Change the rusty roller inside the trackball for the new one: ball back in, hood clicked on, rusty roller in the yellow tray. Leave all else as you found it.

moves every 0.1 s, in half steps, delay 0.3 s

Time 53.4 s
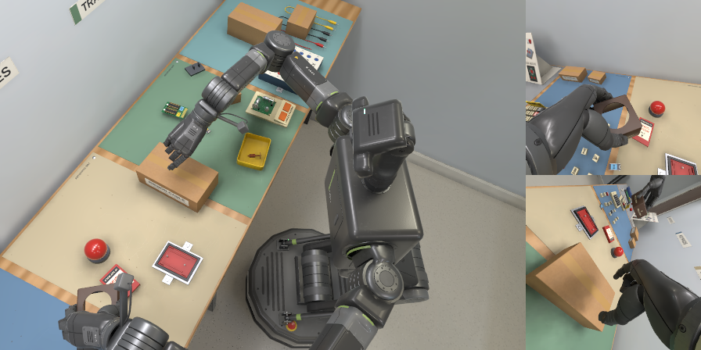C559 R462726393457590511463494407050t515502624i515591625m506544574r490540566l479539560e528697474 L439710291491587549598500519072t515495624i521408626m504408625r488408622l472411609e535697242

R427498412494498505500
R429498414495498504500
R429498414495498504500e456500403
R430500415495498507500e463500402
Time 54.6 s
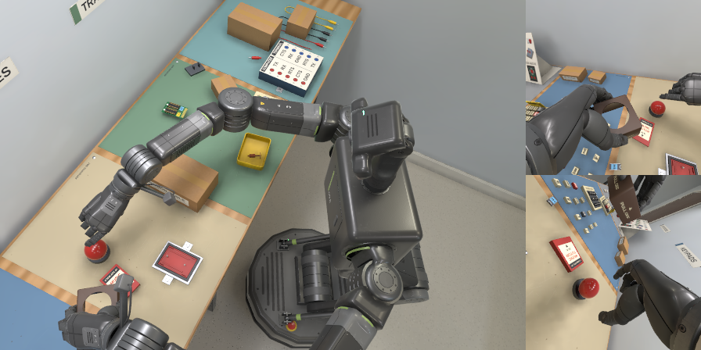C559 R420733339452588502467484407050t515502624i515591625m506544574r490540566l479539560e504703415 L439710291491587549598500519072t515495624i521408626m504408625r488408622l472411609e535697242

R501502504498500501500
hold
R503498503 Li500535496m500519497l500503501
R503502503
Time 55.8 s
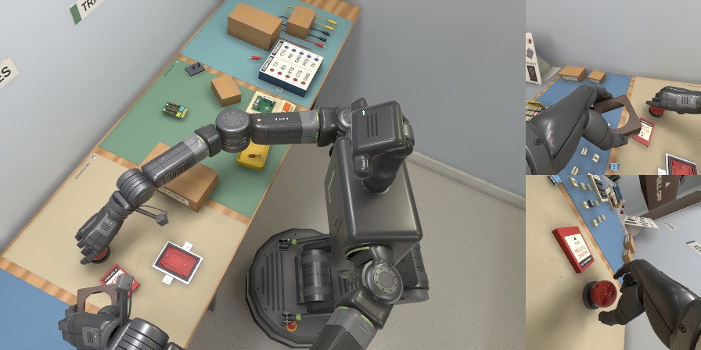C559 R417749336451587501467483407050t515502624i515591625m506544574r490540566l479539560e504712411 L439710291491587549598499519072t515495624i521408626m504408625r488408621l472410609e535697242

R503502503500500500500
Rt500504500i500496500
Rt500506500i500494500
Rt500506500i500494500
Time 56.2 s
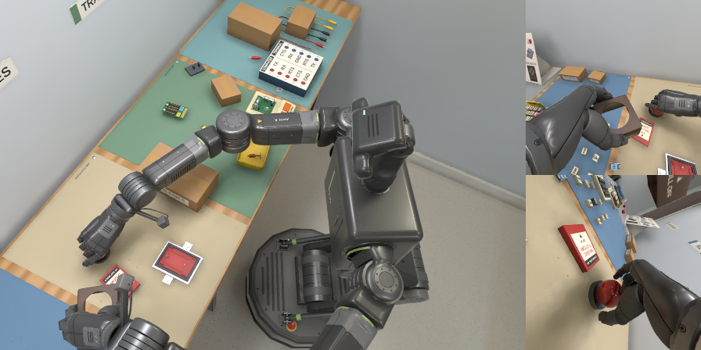C559 R417751336451587501467482407050t515502624i515591625m506544573r490540566l479539560e504711411 L439710291491587549598500519072t515495624i521408626m504408625r488408621l472410609e535697242

Rt500506500i500494500
Rt500505500i500494500 Li499535496l502501500
Rt500505500i500495500
Rt500504500i500495500
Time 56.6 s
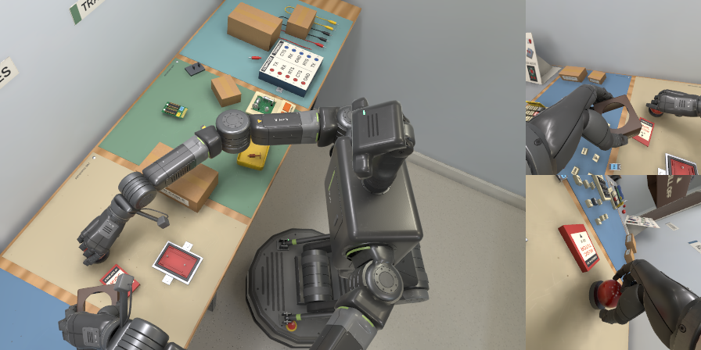C559 R417751336450587501467482407042t515508624i515585625m506544573r490540566l479539560e504711411 L439710291491587549598500519072t515495624i521408626m504408625r488408621l472410609e535697242

Rt500500501i500499500
Rt501508500i501491500m500499500r500500499l500500499
Rt501516498i501483498m500500497r500500497l500500497
Rt502522496i502478496
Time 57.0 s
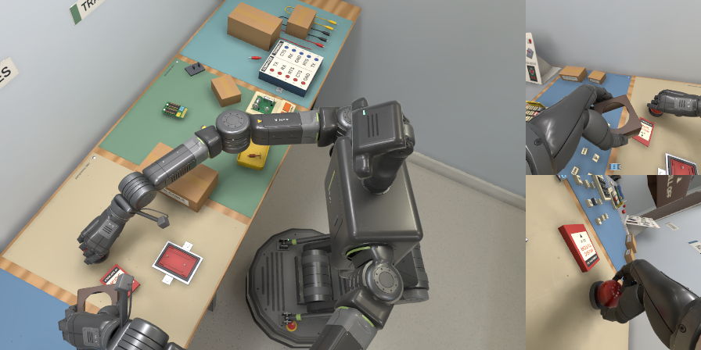C559 R417751336450587501467482407036t515512624i515581625m506544573r490540566l479539560e504711411 L439710291491587549598500519072t515495624i521408626m504408625r488408621l473410609e535697242

Rm500500497r500500497l501500497
Rt502523496i502477495m500500497r500500497l501501497
Ri502477496m500500497
Rm500500497r499500497l500500498
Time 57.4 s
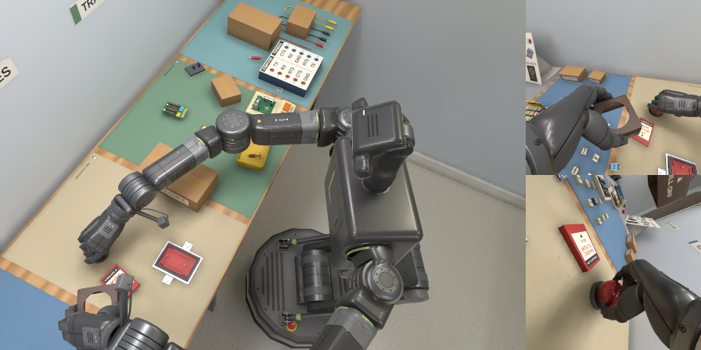C559 R417751336451587501467482407034t515513624i515579625m506544570r491540563l479539557e504711411 L439710291491587549598500519072t515495624i521408626m504408625r488408621l473410609e535697242

Rm500500497r499500497l500500498
R503488503
R501468502m500500497r500501497l500501498
R501442502
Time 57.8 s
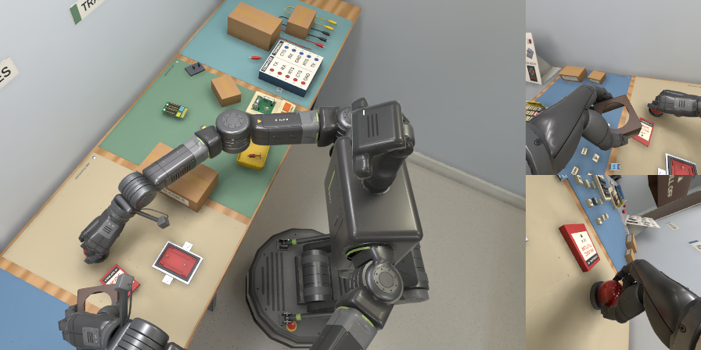C559 R417751336451587501467483407033t515513624i514579625m506544566r490540560l479540554e504711411 L439710291491587549598500519072t515495624i521408626m504408625r488408621l473410609e535697242

R504420502
R504406502m500501499r500501499l500501499
R504398502
R504408502
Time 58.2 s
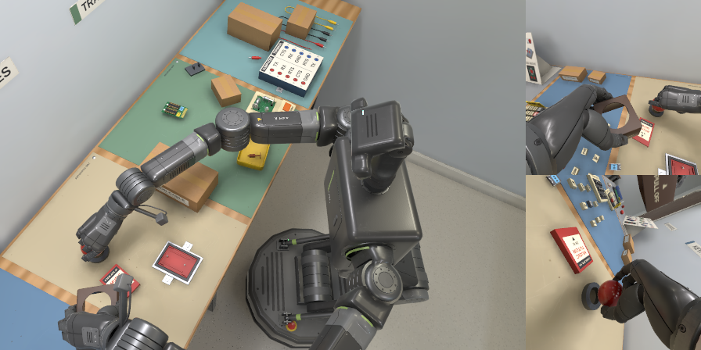C559 R417742336451587501467483407034t515513624i515579625m506544564r490541557l479541552e504707411 L439710291491587549598499519072t515495624i521408626m504408625r488408621l473410609e535697242

R504424502t501523496r500502499e504454483
R503450503e504466486
Re502482490
R503492503
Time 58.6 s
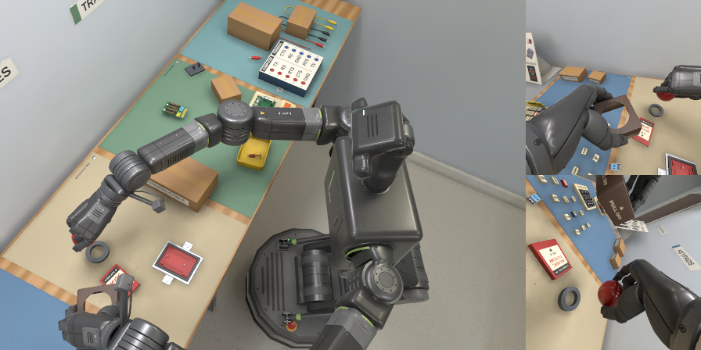C559 R417724336451587501467483407034t515513624i515579625m506545563r490542556l478541551e504697409 L439710291491587549598500519072t515495624i521408626m504408625r488408621l473410609e535697242

hold
R504496502
B500500499
B499497492
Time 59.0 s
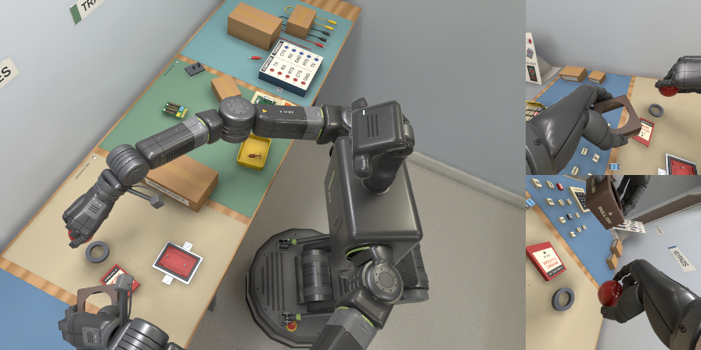C559 R417721336451587501467483407034t515513624i515579625m506545563r490543556l478541551e505695409 L439710291491587549598500519072t515495624i521408626m504408625r488408621l473410609e535697242

B498492477
B496486461
B495481447
B494477437
Rt500523496 B493475432
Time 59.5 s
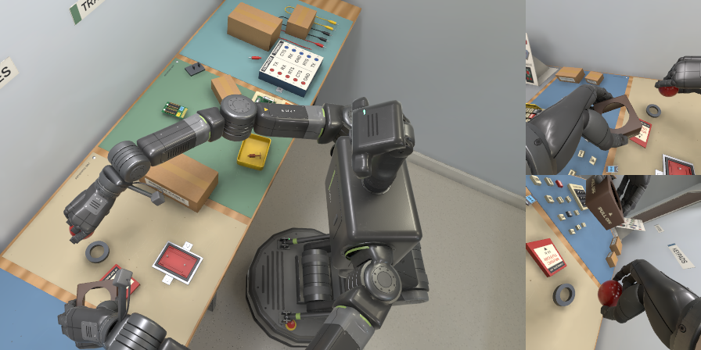C559 R416721345451587504463483409034t515513624i515579625m506545563r490543556l478541551e509695418 L436711300493586550599499514072t515495624i521408626m504408625r488408621l473410609e529696250

B493475430
B493476433
B494479439
B495482449
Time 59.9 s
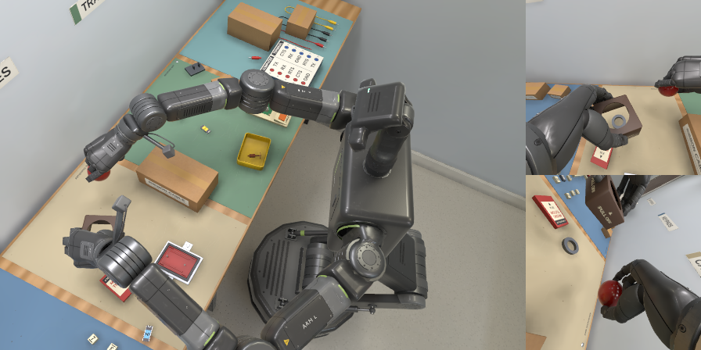C559 R420721391452587512446482417034t515513624i515579625m506545563r490543556l478541551e525695445 L431710343503587550600499495072t515495624i521408626m504408625r488408621l473410609e511696276

B496487463
B498493479
hold
hold
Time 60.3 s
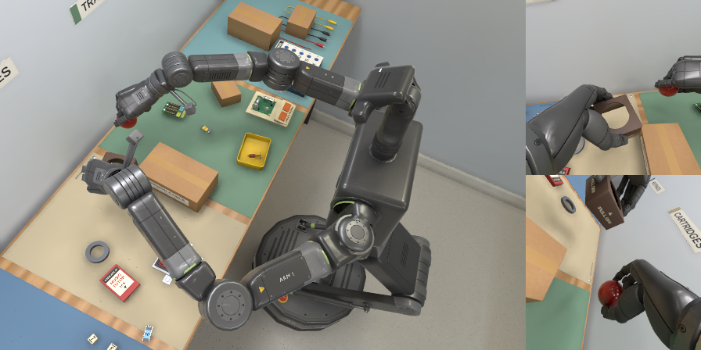C559 R430721430455587520433482428034t514513624i515579625m506545563r490543556l478541551e541695463 L433710380511587549598500478072t515495624i521408626m504408625r488408621l473410609e501697298

hold
hold
hold
R515478508 L505496503
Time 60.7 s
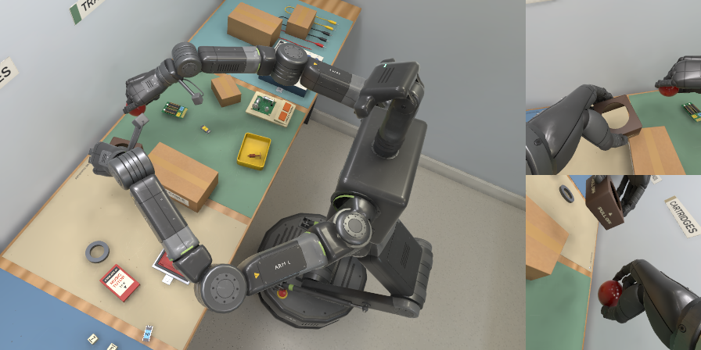C559 R432721434456587521432483429034t514513624i515579625m506545563r490543556l478541551e542695464 L433711384512587549597499476072t515495624i521408626m504408625r488408621l473410609e501697299

R526462509500498500500
R551466519503494500500
R577484531504490499500 L503496500
R595496543503488497500
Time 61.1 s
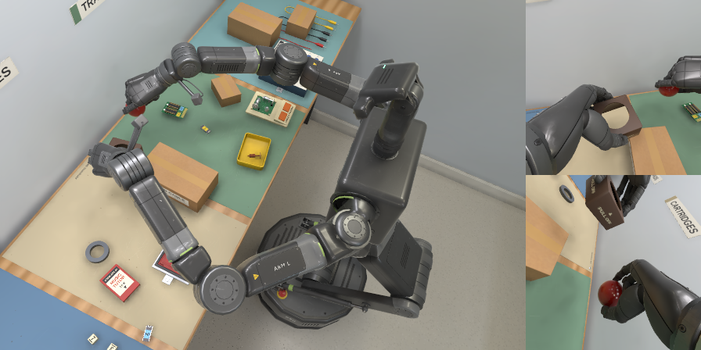C559 R433719435456587521432483429034t514513624i515579625m506545563r490543556l478541551e543693466 L433711384512587548597500476072t515495624i521408626m504408625r488408621l473410609e501697299

R602498545503488497500e561500595
R604498545505488496500
R606496543505488496500
R610498545505488496500
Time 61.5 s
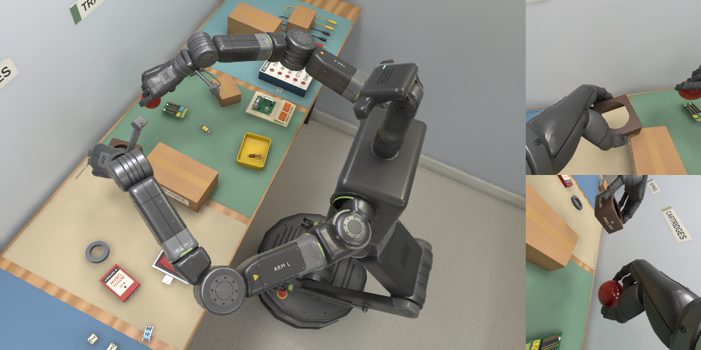C559 R448716441455587521437485424034t514513624i515579625m506545563r490543556l478541551e554693486 L433710384512587549597500476072t515495624i521408626m504408625r488408621l473410609e501697300

R611498547505488496500
R613498548505486496500e587506565
R611498550505486496500e592504558
R610498548506486498500
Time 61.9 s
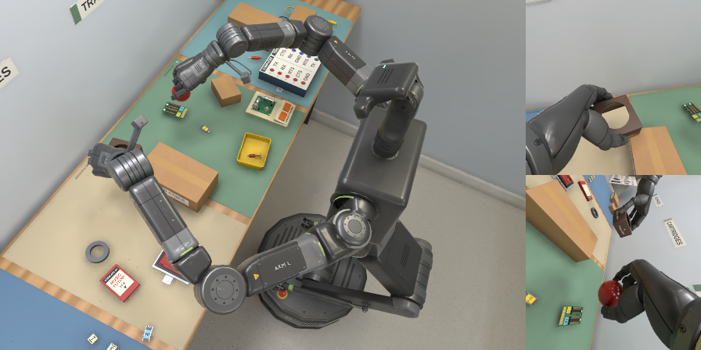C559 R469716450454587520443489419034t514513624i515579625m506545563r490543556l478541551e570694503 L433710384512587549597500476072t515495624i521408626m504408625r488408621l473410609e501697299

R611498547506486498500
R610500545505486496500
R610502548505488496500
R606508546505488496500
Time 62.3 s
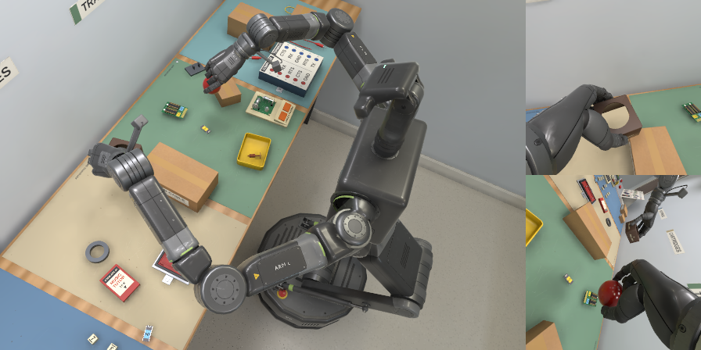C559 R492716460453586519451493413034t514513624i515579625m506545563r490543556l478541551e590696514 L433710384512587549597500476072t515495624i521408626m504408625r488408621l473410609e501697299

R602516545505488496500
R595530540503488497500
R587542536503490497500
R570556529503492497500
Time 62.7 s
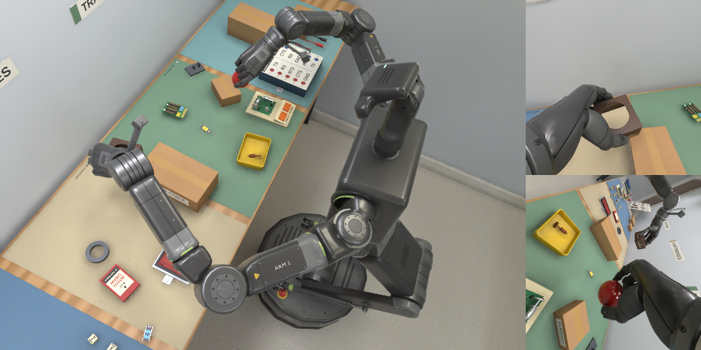C559 R511717468453586518457496410034t514513624i515579625m506545563r490543556l478541551e605699518 L433710384512587549597500476072t515495624i521408626m504408625r488408621l473410609e501697300

R554568523503494497500
R535570513502496499500
R518560506
R507536502
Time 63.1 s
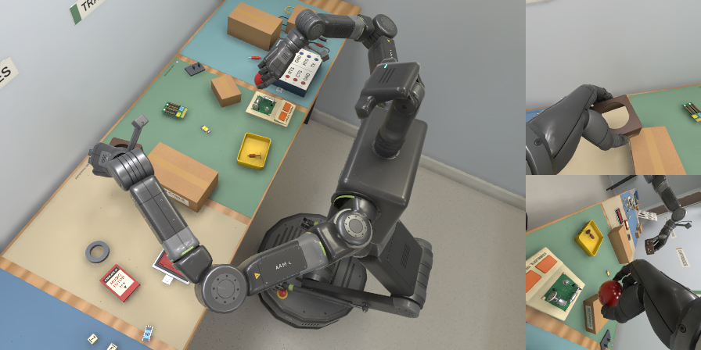C559 R530727476453587517464499407034t514513624i515579625m506545563r490543556l478541551e629704519 L433710384512587548597500476072t515495624i521408626m504408625r488408621l473410609e501697300

hold
hold
hold
hold
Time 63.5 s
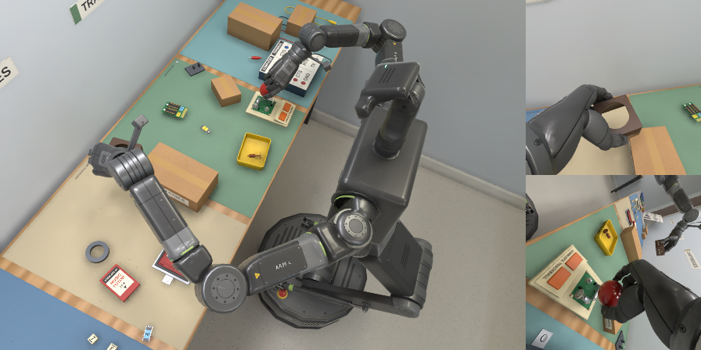C559 R533738478453587517465499406034t514513624i515579625m506545563r490543556l478541551e633705518 L433710385512587548597500476072t515495624i521408626m504408625r488408621l473410609e501697300

hold
R502496499
R503496497
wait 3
R499512496501498502500
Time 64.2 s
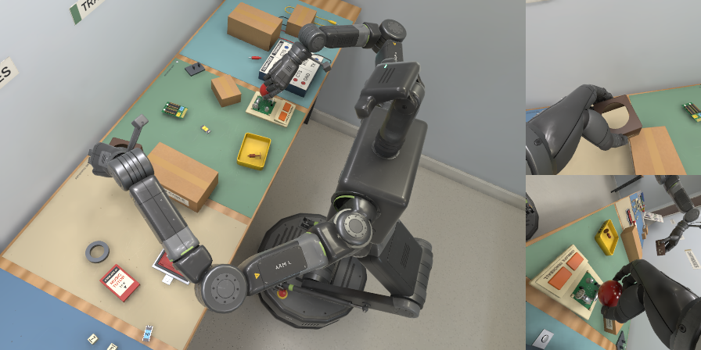C559 R533738477453587517465499406034t514513624i515579625m506545563r490543556l478541551e633705518 L433710385512587548597500476072t515495624i521408626m504408625r488408621l473410609e501697300

R498528491
R498536491e498500501
R499530496
R502522499
R503516497 Lt503441481m501520497r500509500l501500500
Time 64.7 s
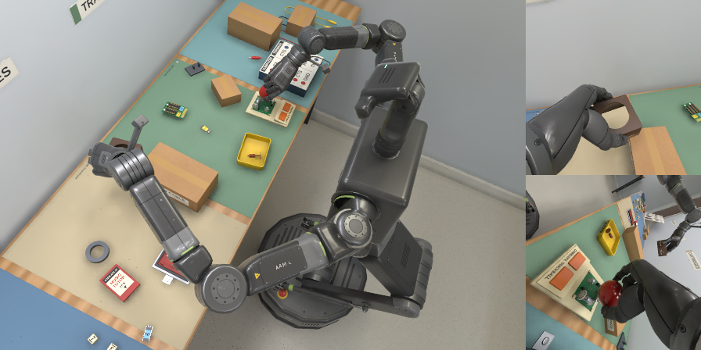C559 R532742476453586517466500406034t514513624i515579625m506545563r490543556l478541551e633706518 L433710384512587548597500476072t515495624i521408626m504408625r488408621l473410609e501697300

hold
R502500499
hold
hold
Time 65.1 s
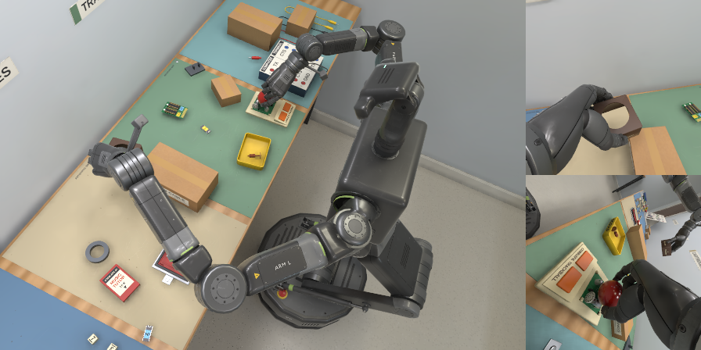C559 R532747476453586517466500406034t514513624i515579625m506545563r490543556l478541551e633706518 L433710385512587548597500476072t515495624i521408626m504408625r487408621l473410609e500697300

Rt500512499i501488499
Rt501500500i500499500
Rt500499500i500501500
Rt500499500i500501500
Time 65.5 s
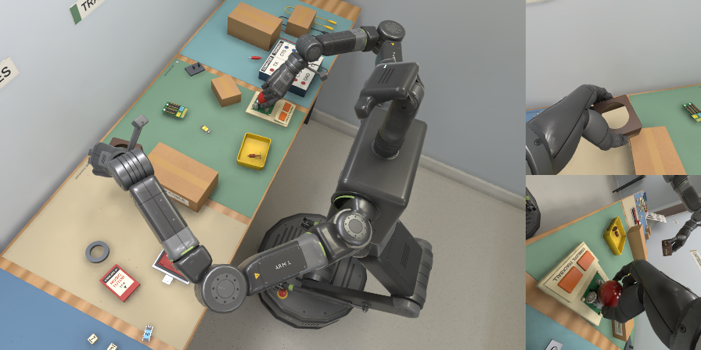C559 R532747476453586517466500406035t514512624i515580626m506545563r490543556l478541551e633706518 L433710385512587548597500476072t515495624i521408626m504408625r487408621l473410609e500697300

Rt500499500i500502500
Rt500498500i500503500
Rt500492500i500509500m500499504r500498504l500500502
Rt500494500i500507500m500498507r500499504l500499503
Rt501496500m500498508r500498507l501498506
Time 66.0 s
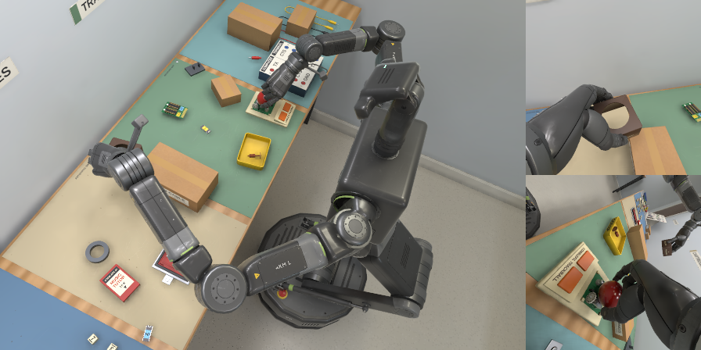C559 R532747476452586517466500406039t514510624i515582626m506545563r490543556l478541551e633706518 L433710384512587548597500476072t515495624i521408626m504408625r487408621l473410609e500697300

Rm500500506
R503486500m500501504r499500504l500500503 L513500510
R503466500m500501503r500500502l500500502 L532504528
R504446505r500500502l500500502 L555508548500502500500
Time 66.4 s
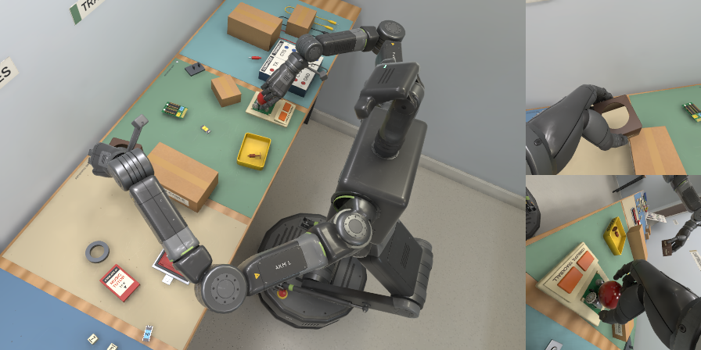C559 R532747476453586517466500406047t515504624i514589626m506543571r490541562l479539556e633706518 L433710384512587548597500476072t515495624i521408626m504408625r487408621l473410609e500697300

R507438515 L573510567500504500500
R516438534 L584512576500504500500e493494516
R527448553r500499501 L586514579500504500500
R535460568 L588514578500504500500
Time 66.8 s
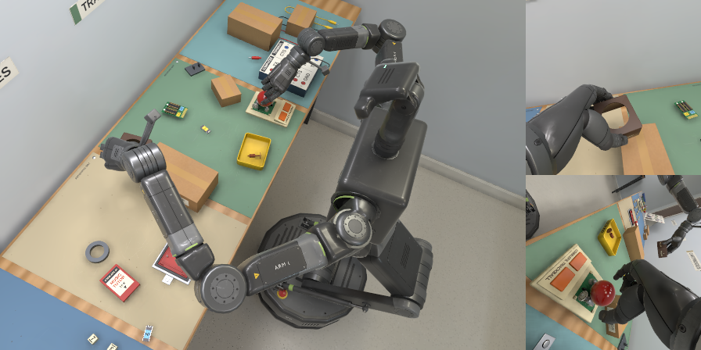C559 R533738478452586517466500406047t515504624i514589626m506544574r490541565l479539559e633705518 L443712393513587548597500475072t515495624i521408626m504408625r487408621l473410609e500697300

R537468577502500499500 L588516578500504500500
R537472579 L585514577502504499500
R537476579 L585514577502504499500e483492551
R534480574 L585516577500506500500e484488558
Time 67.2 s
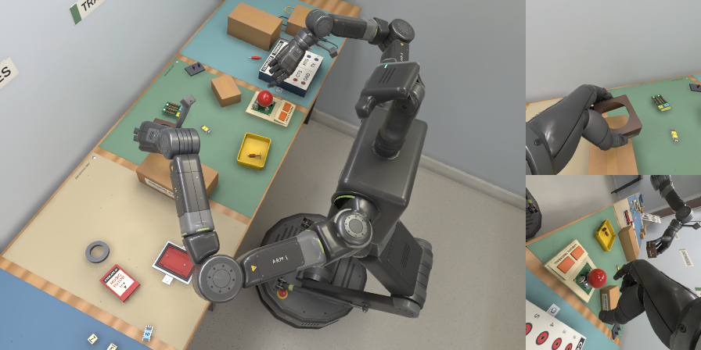C559 R539729491453586517466500406047t515504624i514589626m506544574r490540566l479540559e641703517 L461716410514587548596500473072t515495624i521408626m504408625r487408621l473410609e498697306

R530484559500500500500 L585514577e485488568
R520488536 L584512576500504500500e486492573
R510494515 L586514576502504499500e489492583
L585514575502504499500
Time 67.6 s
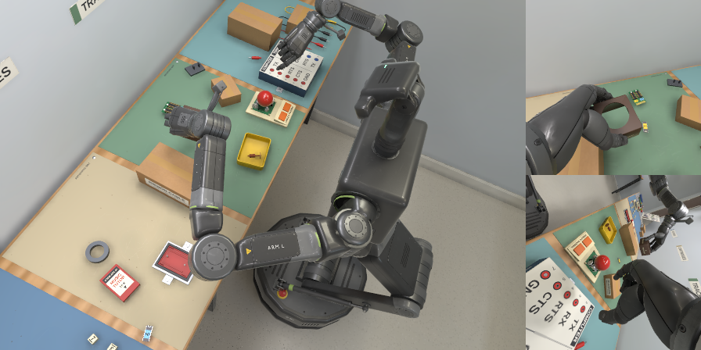C559 R546725506452586517466500406047t515504624i514589626m506544574r490540566l479540559e647703515 L478719427515587547595500470072t515495624i521408626m504408625r487408621l473410609e494695318

R500496497 L585514575500504500500
L586516576500504500500
L585514577500504500500e508494598
L584512576500504500500e515494600
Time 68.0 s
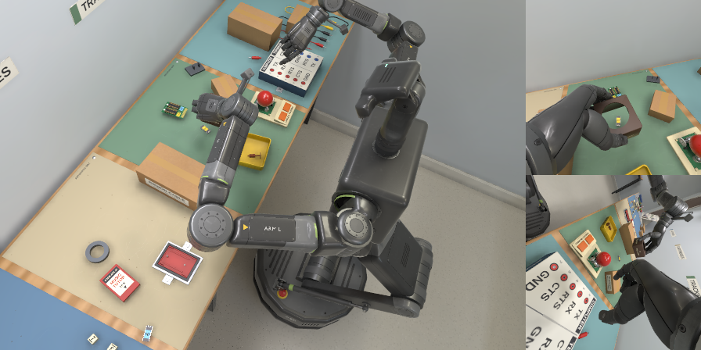C559 R547725508453586517466500406047t515504624i514589626m506544574r490540566l479540559e647703515 L495723443517587547594499467072t515495624i521408626m504408625r487408621l473410609e493694335

L585512575e522494602
L586514576502504499500e527498598
L584512576503504500500
L576512567501504502500
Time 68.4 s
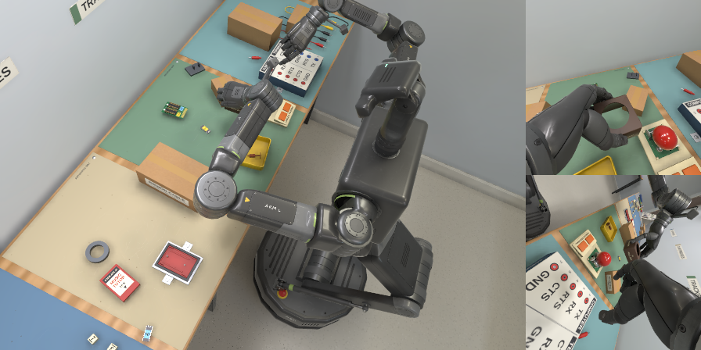C559 R547725509453587517466500406047t515504624i514589626m506544574r490540566l479540559e647703515 L513726459518587546594499465072t515495624i521408626m504408625r487408621l473410609e495693356

L560510551e534498571
L540506534502502499500e526488546
L519500513e513484518
Le505492506
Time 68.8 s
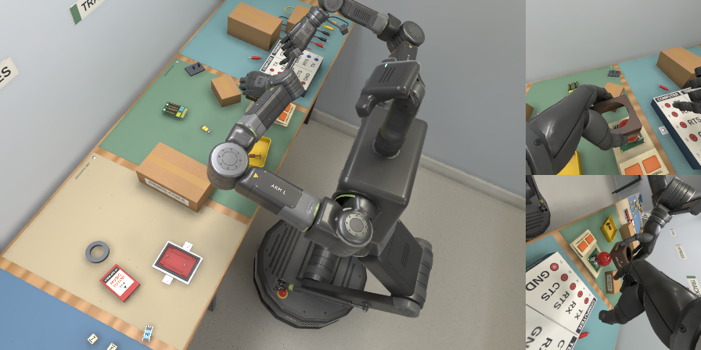C559 R547725509453586517466500406047t515504624i514589626m506544574r490540566l479540559e647703515 L528729474519587546593500463072t515495624i521408626m504408625r487408621l473410609e502693373

hold
hold
L502498499
hold
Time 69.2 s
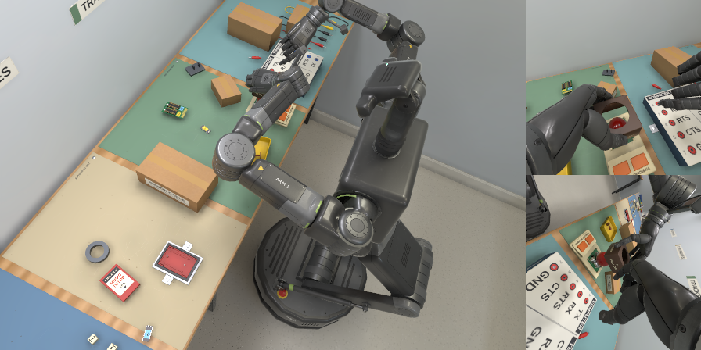C559 R547725508453586517466500406047t515504624i514589626m506544574r490540566l479540559e647702515 L530730476520586547593499462072t515495624i521408626m504408625r487408621l473410609e503691375

L502498496
L499498493
Lt504441481l502500500
hold
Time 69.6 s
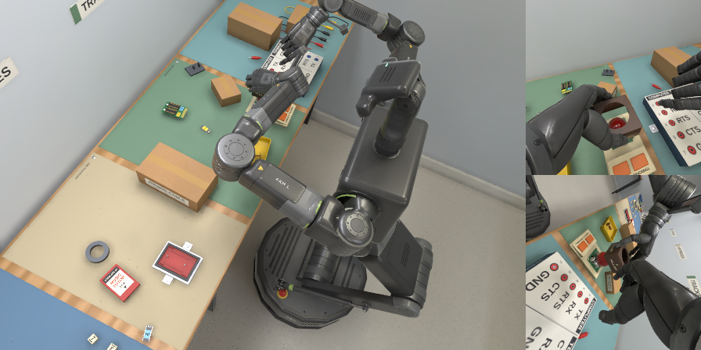C559 R547725509453586517466500406047t515504624i514589626m506544574r490540566l479540559e647702515 L531730476520586547592499462072t515495624i521408626m504408625r487408621l473410609e503691375

hold
L503520500498498501500l501499500
L505544503498494501500
L504560502
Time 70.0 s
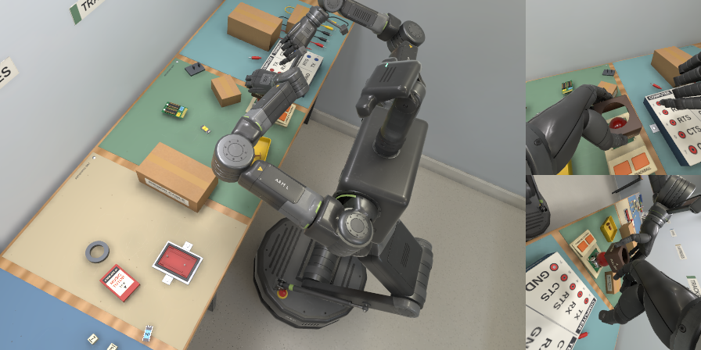C559 R547725508453586517466500406047t515504624i514589626m506544574r490540566l479540559e647702515 L530730475520586547592499462072t515495624i521408626m504408625r487408621l473410609e503692375

L502556499
L500546497
L502534496
L502526496
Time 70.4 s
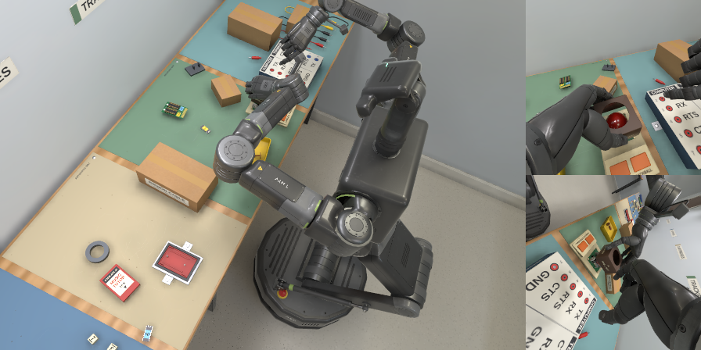C559 R547725509453586517466500406047t515504624i514589626m506544574r490540566l479540559e647702515 L531741476518587546593499465072t515495624i521408626m504408625r487408621l473410609e504698377

L503524497
L502522499e500530503
L500522497e500536500
L500528497
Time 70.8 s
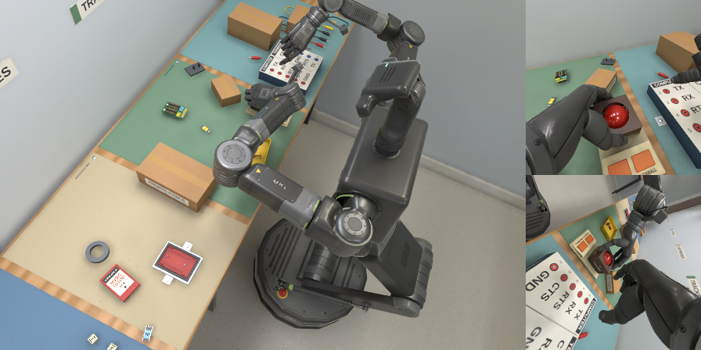C559 R547725508453586517466500406047t515504624i514589626m506544574r490540566l479540559e647702515 L531747476518587547593499464072t515495624i521408626m504408625r487408621l473410609e504702377

L502534499
L500534500t504441481i499532497m500518498l499503501
L500532500
L500520500
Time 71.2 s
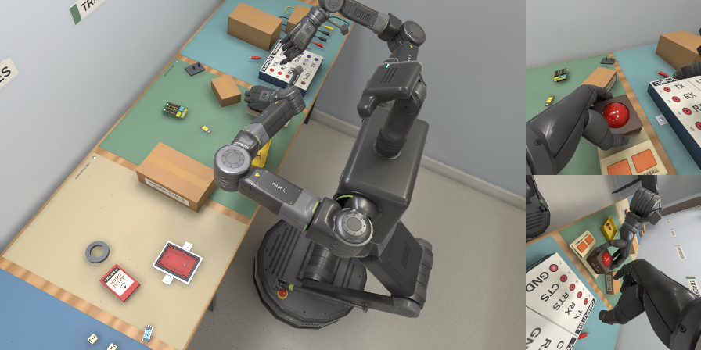C559 R547724508453586517466500406047t515504624i514589626m506544574r490540566l479540559e647702515 L531748476517586548593501464072t517495624i522408626m505408625r488408621l474410609e503706377

L501506502
L501498502
L500490500
L502490499
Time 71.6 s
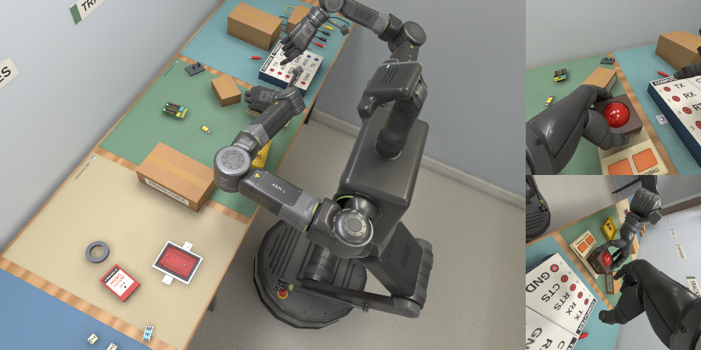C559 R547725508453586517466500406047t515504624i514589626m506544574r490540566l479540559e647703515 L531748476518586547593501464072t518495624i522408626m505408625r488408621l472414610e503706377

hold
hold
hold
L499494498t504453490i499525499m500514499r500507500
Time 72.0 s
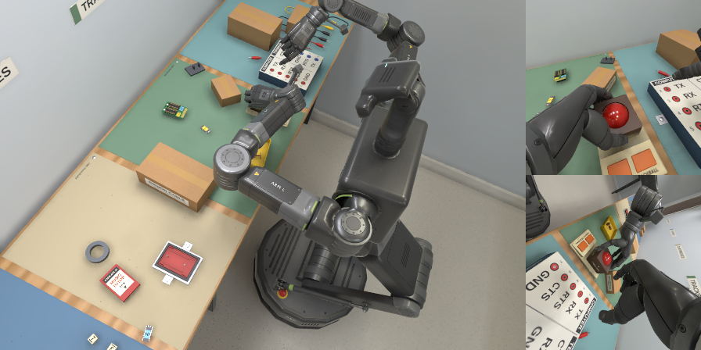C559 R547725509453586517466500406047t515504624i514589626m506544574r490540566l479540559e647703515 L531748476518587546593500464072t516495624i521408626m504408625r487407621l472414610e503706377

Lt501484500i500508501m500505500r500502500l500499500
L500494497t500501500i500499500m500499500r500499500
Lt500501500i500499500
Lt501501500i500498500m500498500r500498500l501498499
Lt501501500i500498500m500498500r500497500l501497499
Lt501503499i500494500m500494500r500494500l501494498
Lt500509499i500490499m500490500r500490500l500485494
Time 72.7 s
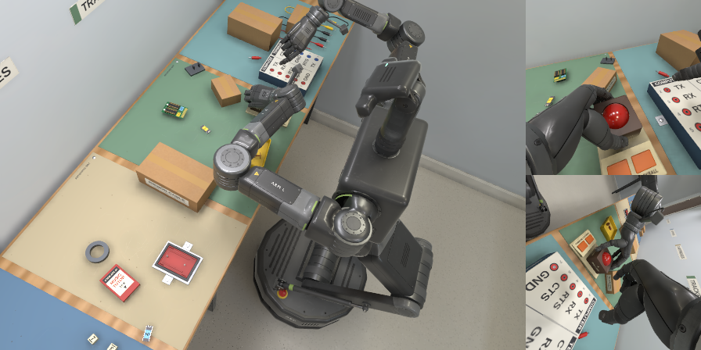C559 R547725509453586517466500406047t515504624i514589626m506544574r490540566l479540559e647702515 L531748476518587547593500465077t515498624i521406626m504406625r487406621l471413610e503706377

Lt499512499i500491499m500490500r500490500l500486494
Lt499508500l500490495
Lt500502501
Lt500498501m500500499r500501500l500499500
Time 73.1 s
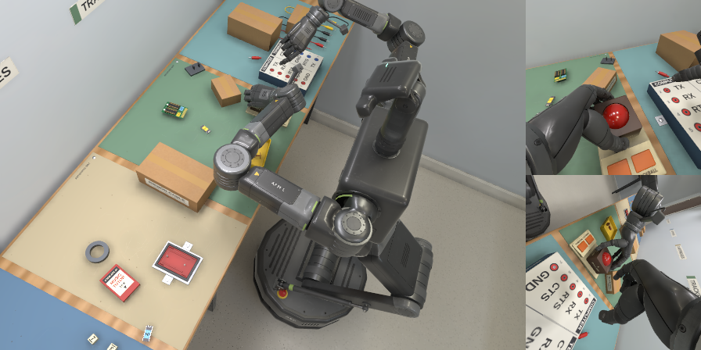C559 R547725508453586517466500406047t515504624i514589626m506544574r490540566l479540559e647702515 L531747476518587547593500464091t516504624i521397625m504398626r487398622l472404606e503706377

L500494497i500499500m500502500r500503500l500499500
L500474497i500501500m500503500r500504500
L500450497i500502500m500504500r500503500e500470500
L502432496i500503501m500503500e501458502
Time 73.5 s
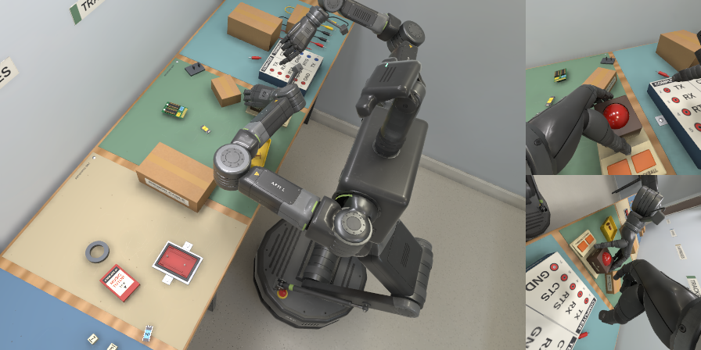C559 R547725508453586517466500406047t515504624i514589626m506544574r490540566l479540559e647703515 L531747476518587546593500464096t515509624i521396625m504394625r487394622l472399604e503706377

L501424492l500499500e500454497
L495424478i500501500e496444483
L490426461e488444465
L485430439
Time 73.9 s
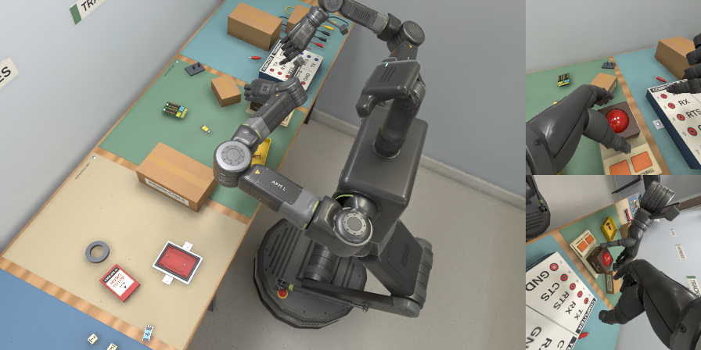C559 R547725508453586517466500406047t515504624i514589626m506544574r490540566l479540559e647703515 L531737476518587547593500464095t515508624i521398625m504398625r487398622l472400605e503698377

L480438425i500499500
L476446417
L479452418
L483460431e486482441
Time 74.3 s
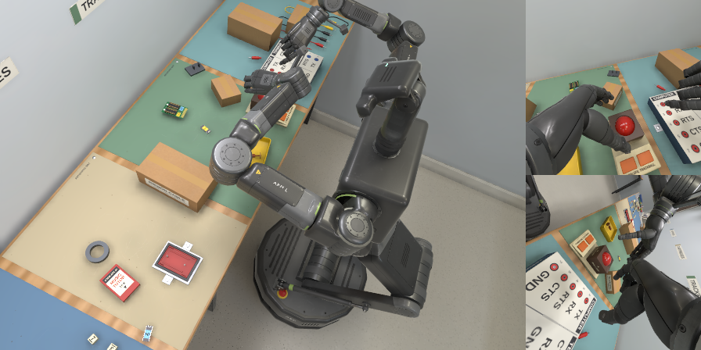C559 R547725508453586517466500406047t515504624i514589626m506544574r490540566l479540559e647702515 L528723467518587547594500465094t515508624i521399625m504399625r487398622l472399604e500689367

L487468448e491482453
L494482471
hold
L502498496
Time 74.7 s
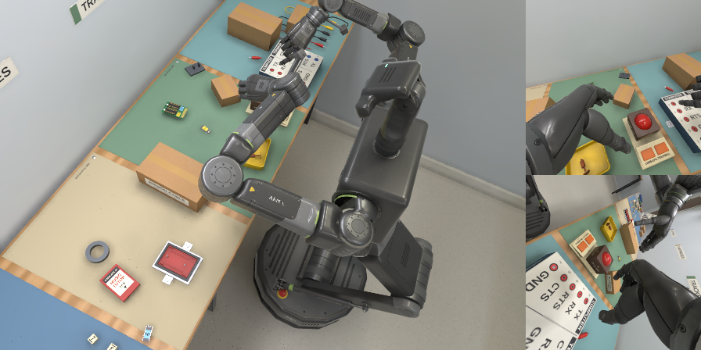C559 R547725508453586517466500406047t515504624i514589626m506544574r490540566l479540559e647703515 L524714452518587547594500465094t515508624i521398625m504399625r487398622l472399604e496686354

hold
hold
hold
hold
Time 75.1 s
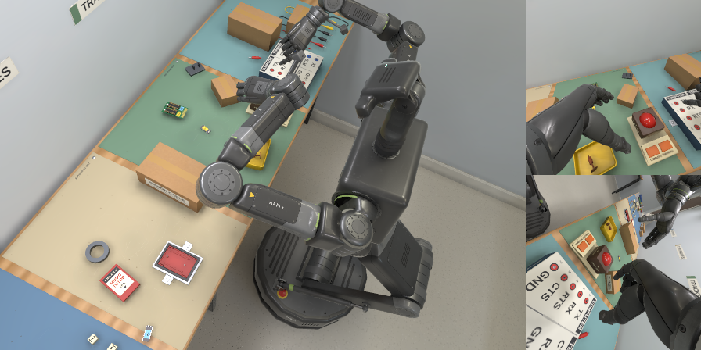C559 R547725509453586517466500406047t515504624i514589626m506544574r490540566l479540559e647703515 L523712450518587546593500464094t515508624i521399625m504399625r487398622l472399604e496685352

L500498497
hold
hold
hold
